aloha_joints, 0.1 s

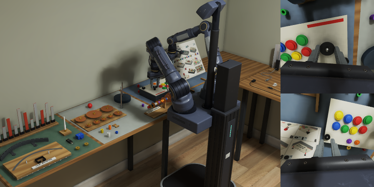R joints 3 37 5 83 -26 63 -1, 538 -240 172, 0 0 -100, -26 97 0, 19. L joints -21 56 8 84 -32 54 33, 493 -14 94, 0 0 -100, 26 97 0, 41. Torso joints 540. Base. Camera -1454 1953 1372, 66 -61 -44, -68 -73 0
[-0.365, 0.976, 0.143, 1.473, -0.551, 0.938, 0.576, 0.37, 0.058, 0.653, 0.092, 1.444, -0.460, 1.094, -0.023, 0.17, 0.540, 0.000, 0.000, 0.000]

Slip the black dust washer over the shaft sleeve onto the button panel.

[-0.363, 0.986, 0.139, 1.474, -0.554, 0.925, 0.578, 0.34, 0.058, 0.653, 0.092, 1.444, -0.460, 1.094, -0.023, 0.17, 0.540, 0.000, 0.000, 0.000]
